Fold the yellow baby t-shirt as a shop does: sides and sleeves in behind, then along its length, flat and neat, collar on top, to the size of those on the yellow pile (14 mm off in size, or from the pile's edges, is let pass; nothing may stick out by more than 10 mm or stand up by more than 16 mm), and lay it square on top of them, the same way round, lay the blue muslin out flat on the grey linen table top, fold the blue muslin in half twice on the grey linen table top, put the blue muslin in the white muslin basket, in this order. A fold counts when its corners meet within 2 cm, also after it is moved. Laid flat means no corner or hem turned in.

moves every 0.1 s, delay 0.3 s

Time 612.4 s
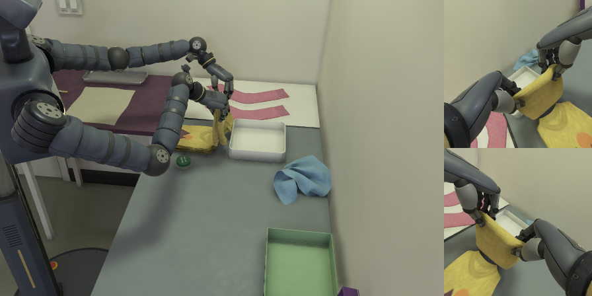C537 R497718584510596525598486513003t515537626i522555627m503555626r487548622l473549609e451700493 L500717610504596473408514537003t516464626i522445627m504446627r487452622l472451610e400684625

R500507500 L500507500
R500505499 L500506500
R500503500 L500504500
R500502500 L500503499
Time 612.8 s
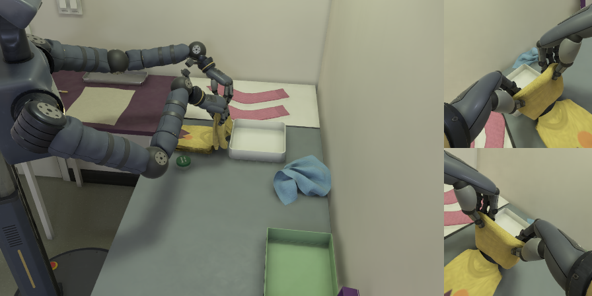C537 R497722584511596525598485512003t515537626i522555627m503555626r487548622l473549609e450702492 L500722610505596473408515537003t516464626i522445627m504446627r487452622l472451610e399686624

hold
hold
hold
L499500500
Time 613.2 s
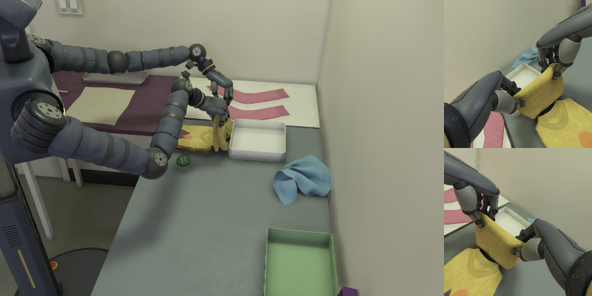C537 R497724584511596525598485512003t515537626i522555627m503555626r487548622l473549609e450702492 L500724610505596473408515537003t516464626i522445627m504446627r487452622l472451610e399687624

hold
R500499499
hold
hold
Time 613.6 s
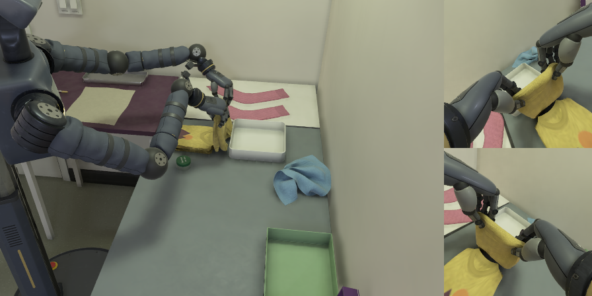C537 R497724584511596525598485512003t515537626i522555627m503555626r487548622l473549609e450702492 L500724610505596473408515537003t516464626i522445627m504446627r487452622l472451610e399687624

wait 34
R499500500500500499500
R498500500 L499500500500500499500
R497500500500500498500 L497500500500500498500
R497500500 L496499501500500498500
R496500500499500498500 L496499501499500498500
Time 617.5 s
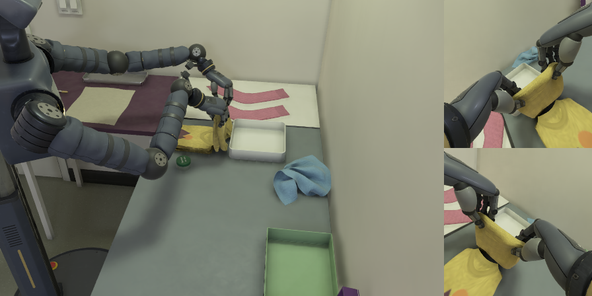C537 R497723584512596525598484513003t515537626i522555627m503555626r487548622l473549609e450702492 L500724610505596473408515537003t516464626i522445627m504446627r487452622l472451610e399687624

R495500500499500497500 L495500501499500497500
R494500501500500496500 L494501501500500496500
R493501501500500496500 L493500501499500496500
R492501501499500496500 L493500501499500496500
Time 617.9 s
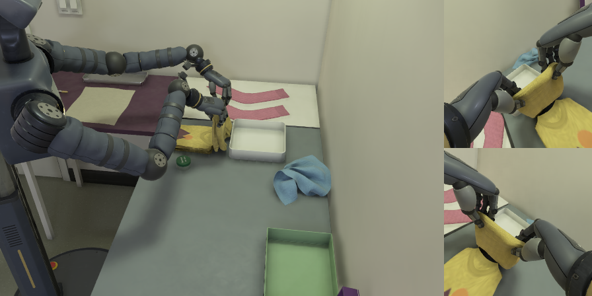C537 R496723584515596524597481513003t515537626i522555627m503555626r487548622l473549609e449703492 L499724610508596473409518537003t516464626i522445627m504446627r487452622l472451610e396689625

R491501501499499495500 L493500500499500495500e486505507
R491501501499499495500 L491501501499500495500
R492501500499500495500 L491501501499500495500
R491501501499500494500 L491502501499500494500
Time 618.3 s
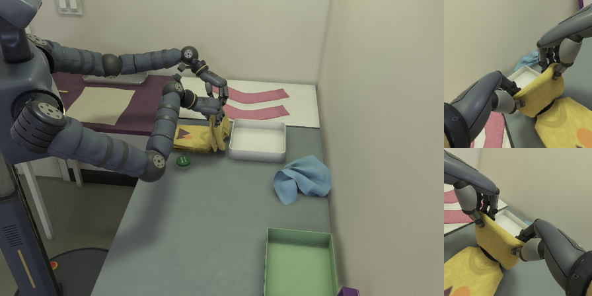C537 R493724585521595523596475513003t515537626i522555627m503555626r487548622l473549609e448705492 L496724610515595472410525536003t516464626i522445627m504446627r487452622l472451610e391692627

R491502501500500494500 L491502501499500494500
R491503501500500495500 L492502501499500494500
R492503501499500495500 L492503500499500494500
R492504501499500494500 L492504501500500495500
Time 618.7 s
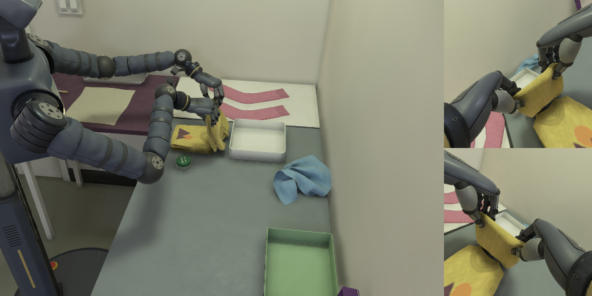C537 R489724585529593522593467514003t515537626i522555627m503555627r487548622l473549609e447706491 L492724611523593471413533536003t516464626i522445627m504446627r487452622l472451610e384695630

R492504500499500494500 L492504501500500495500
R491504500499500495500 L492504501499500494500
R492504501500500495500e499502500 L491505501499500494500
R492505501500500494500 L491505501499500495500
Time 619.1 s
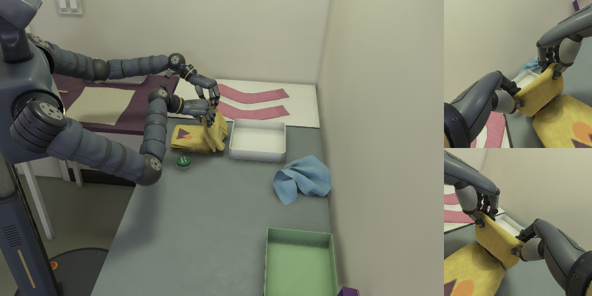C537 R486726585537590521590459514003t515537626i522555627m503555627r487548622l473549609e445708491 L489726611531590470416540536003t516463626i522445627m504446628r487452622l472451610e378699631

R492505501499500494500 L492505501499500495500
R491505501499500495500 L492505501499500494500
R491506500499500495500 L491505500499501494500
R491507500499500494500 L491506500499500495500
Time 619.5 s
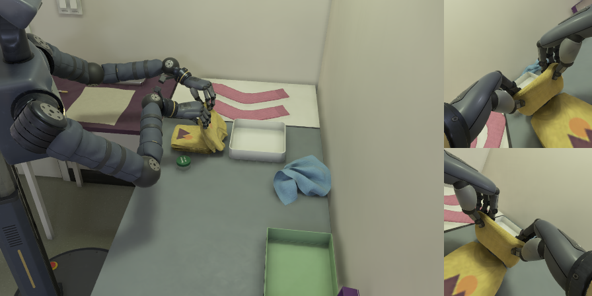C537 R483728585545587521586452515003t515537626i522555627m503555627r487548622l473549609e444709491 L486728612538587469419548535003t516463626i522445627m504446628r487452622l472451610e371703631

R491507501499500494500 L491508501499500495500
R491508501499500494500 L491508501499500494500
R491508501500500494500 L491508501499500494500
R490508501500500495500 L490508501500500495500
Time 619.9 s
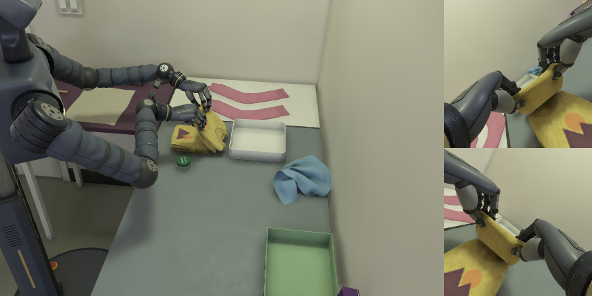C537 R479730586552583520582445516003t515537626i522555627m503555627r487548622l473549609e442711492 L482730612545583468424555534003t516463626i522445627m504446628r487452622l472451610e366707629

R490509501499500495500 L490509501500500495500
R491509501499500494500 L491509500499500494500
R491508500499500494500 L491509500499500494500
R491509500499500495500 L490508501499500495500
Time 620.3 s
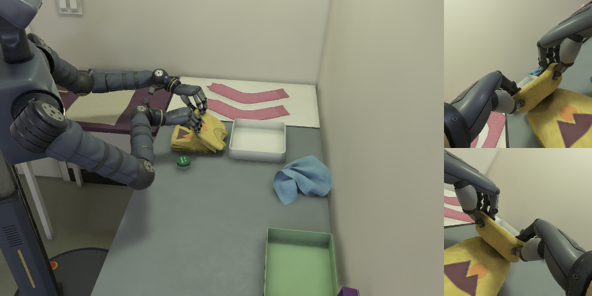C537 R475734586559579519577438516003t515537626i522555627m503555627r487548622l473549609e439713492 L478734612552579468429561534003t516463625i522445627m504446628r487452622l472451610e360712627

R490509501500500495500 L490508501499500495500
R490507501500500495500 L491508501499500494500
R490506501499500495500e496500505 L492508501499500495500
R492507501499500495500 L492507501500500496500
